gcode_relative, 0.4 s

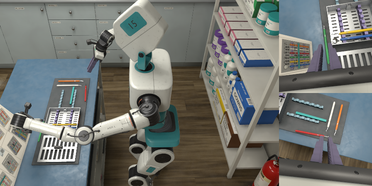R 404 -261 149, 46 7 -88, 15 -99 0, 13. L 642 150 85, 2 -55 -84, -100 -3 0, 16. Base. Camera 114 1128 1299, -1 -72 -70, -100 0 2

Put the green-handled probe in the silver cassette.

T1 G91 G1 X0.0 Y0.0 Z0.0 A0.0 B0.0 C0.3 S12.7
T2 G91 G1 X-1.7 Y15.2 Z-36.0
